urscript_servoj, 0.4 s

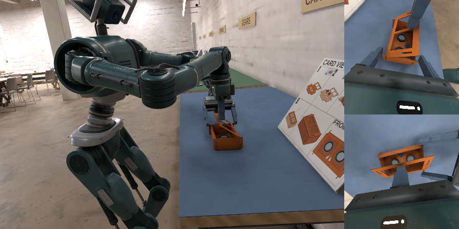R joints 77 29 -75 95 -101 99 -123, 478 -107 101, 1 0 -100, -11 99 0, 0. L joints 80 33 -103 95 -62 24 -47, 477 -35 55, 10 -81 -58, -99 -13 0, 97. Torso joints 394. Base. Camera 460 -893 357, -19 94 -29, 98 17 -9
servoj([1.3455, 0.5094, -1.3034, 1.6562, -1.7662, 1.7311, -2.1529]) # right
rq_move(255) # right
servoj([1.3937, 0.5809, -1.7925, 1.6607, -1.0771, 0.4235, -0.8218]) # left
rq_move(31) # left
set_torso([0.394])
set_base([0.000, 0.000, 0.0000])

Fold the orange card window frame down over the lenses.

servoj([1.2831, 0.5320, -1.3383, 1.6995, -1.8126, 1.6763, -2.1316]) # right
servoj([1.3958, 0.5810, -1.7957, 1.6611, -1.0795, 0.4191, -0.8160]) # left
rq_move(44) # left
set_base([0.000, 0.000, 0.0002])
